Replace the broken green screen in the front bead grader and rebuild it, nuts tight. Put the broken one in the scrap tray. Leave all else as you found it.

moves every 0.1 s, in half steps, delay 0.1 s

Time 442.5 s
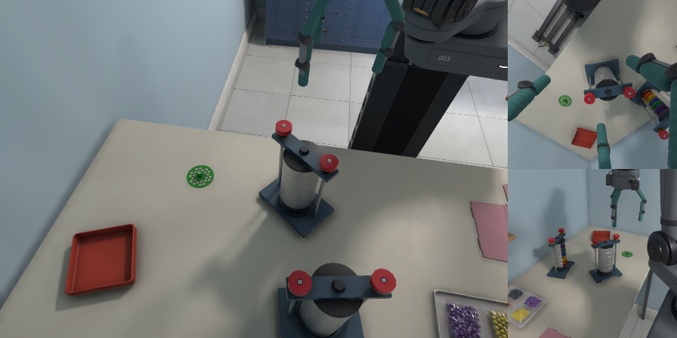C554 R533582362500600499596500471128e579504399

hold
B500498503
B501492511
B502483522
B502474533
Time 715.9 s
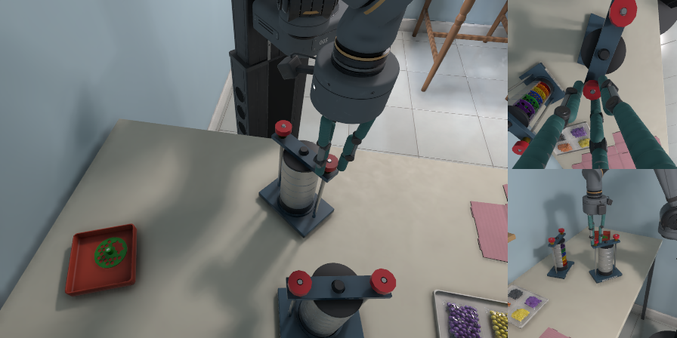C554 R533609333500600500500500600030e529508386

R502510499500612500500
R502510499500612500500
R502510499500612500500
R501510497500614500500
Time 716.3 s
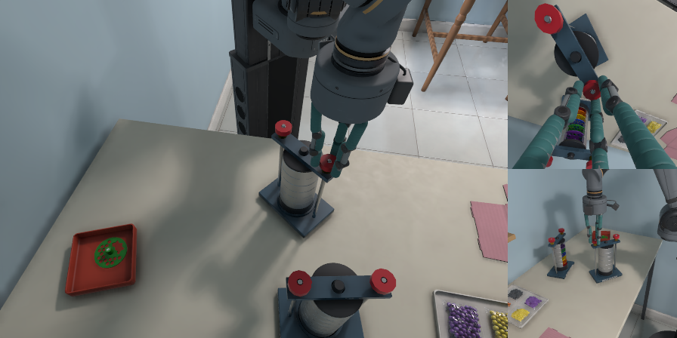C554 R533609333500600500573500568030e532508386

R501510497500614500500
R501510497500614500500
R501510497500610500500
R501510497500592500500
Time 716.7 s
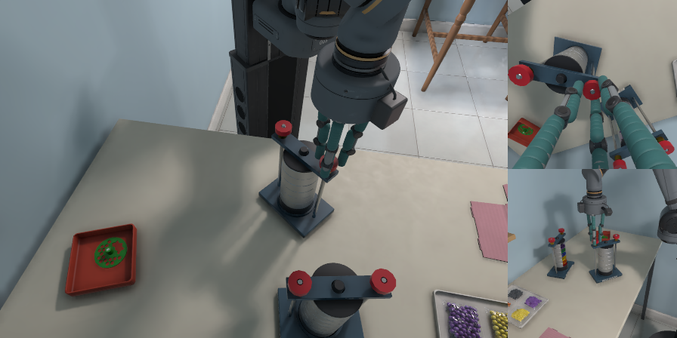C554 R533609333500600500600500492030e535508386

R499510498500570500500
R499508498500540500500
hold
hold
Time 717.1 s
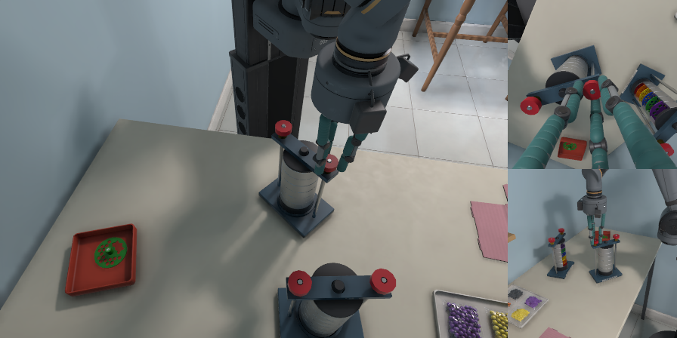C554 R533609333500600500592500460030e536508386

R499510498500524500500
R499510498500548500500
R499510498500568500500
R499510498500580500500
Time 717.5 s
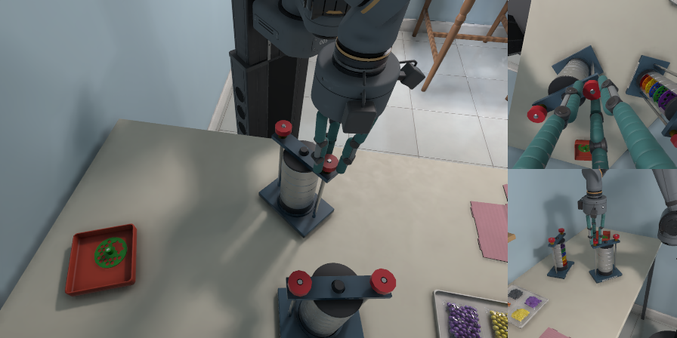C554 R533609333500600500576500435030e537508386

R499510498500574500500
R499510498500560500500
R499510498500536500500
hold
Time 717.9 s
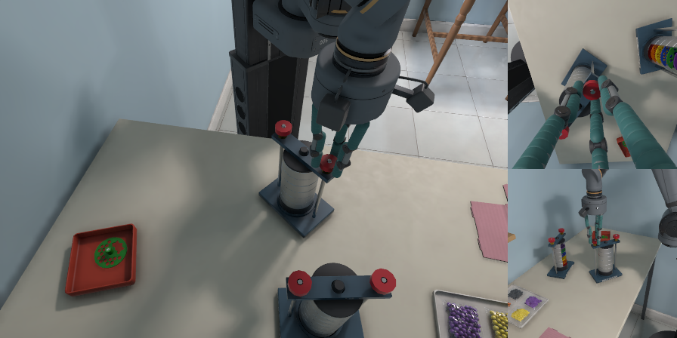C554 R533609333500600500542500409030e539509386

hold
R499510498502524499500
R499510498500548500500
R499510498500568500500
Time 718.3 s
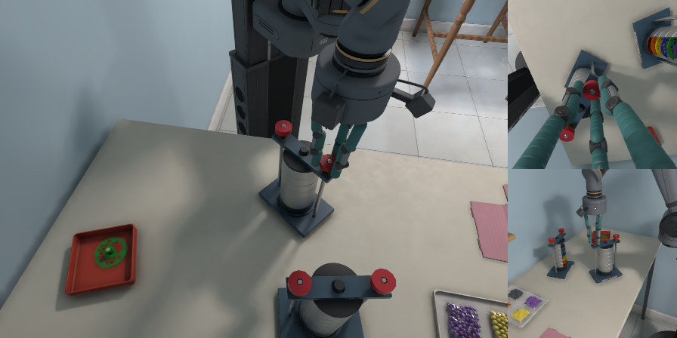C554 R533609333500600500526500403030e540509386

R500510500500580500500
R497510499500576500500
R502510499500560500500
R502508499500536500500
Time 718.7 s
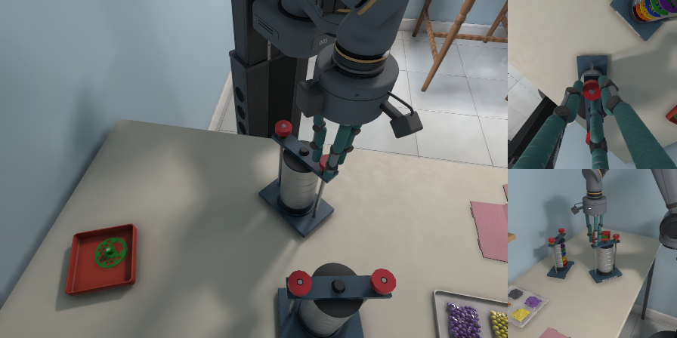C554 R533610333500600500474499404030e541509385

hold
hold
R499506498500504500512
hold
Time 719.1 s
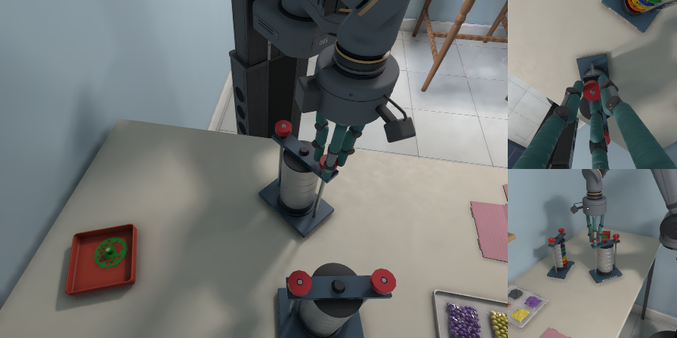C554 R533610333500600500471499404032e542509385

hold
hold
R500496500
R500486500
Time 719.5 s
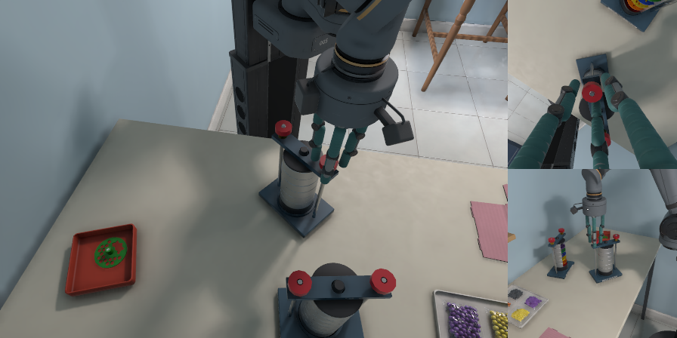C554 R533610333500600500470500405042e542510385

R500474500
R500462504
R500454511502500499512
R499448524
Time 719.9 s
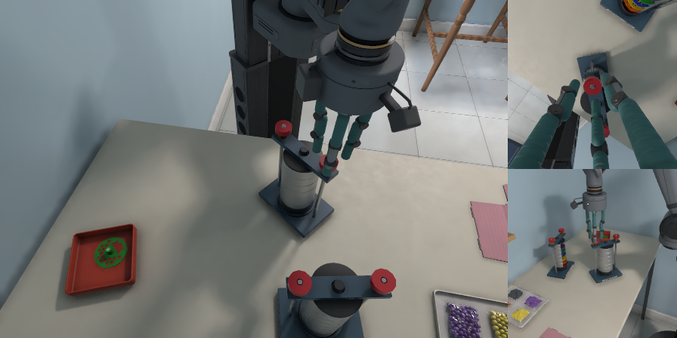C554 R533602334500600500470500405043e542508389

R497444536500500500522
R498442544
R499444546502500499513
R498458539
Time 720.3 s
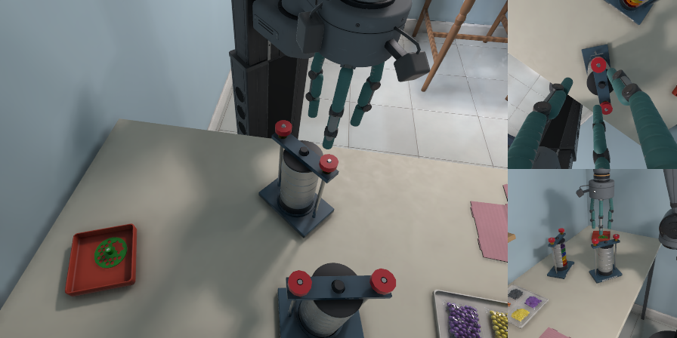C554 R532588344500600499470499404071e543505400

R497474531503500501500
R498494522
R501508513
hold
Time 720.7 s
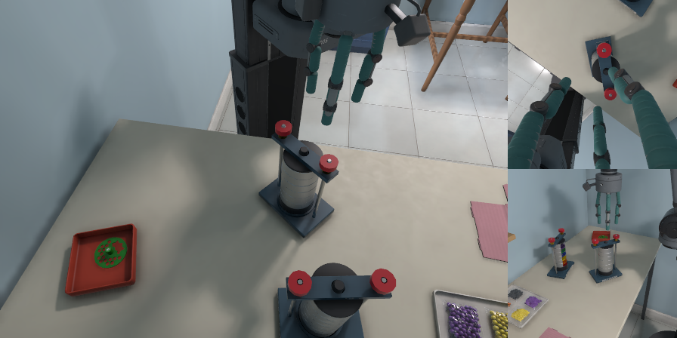C554 R532587348500600500470500405070e543504405

R500504500
hold
hold
hold
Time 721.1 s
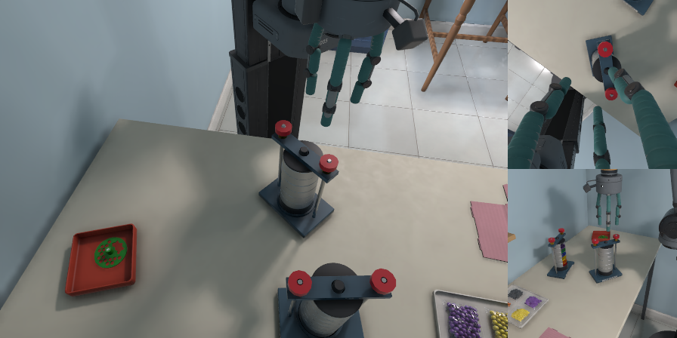C554 R532588348500600500470500405071e543504405

hold
hold
hold
hold
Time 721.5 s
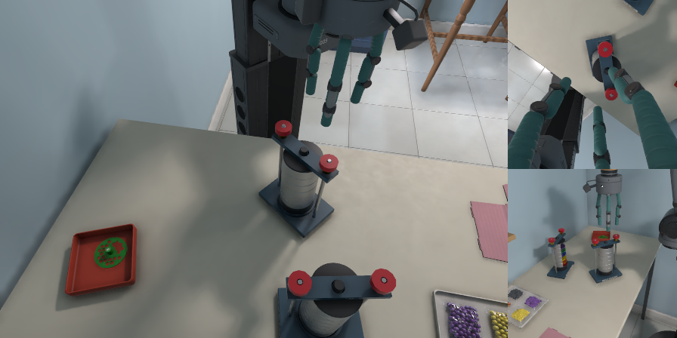C554 R532588348500600500470500405070e543504405

hold
hold
hold
hold
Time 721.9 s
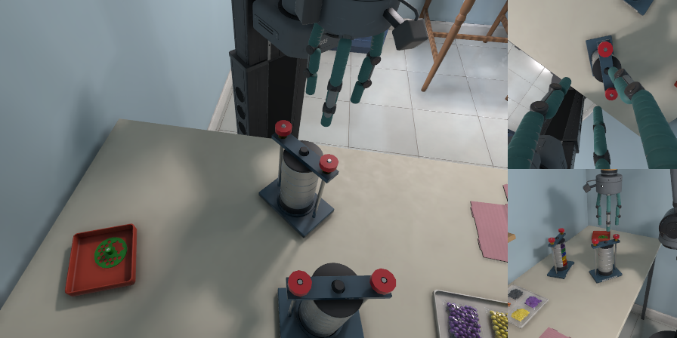C554 R532588348500600500470500405070e543504405

done
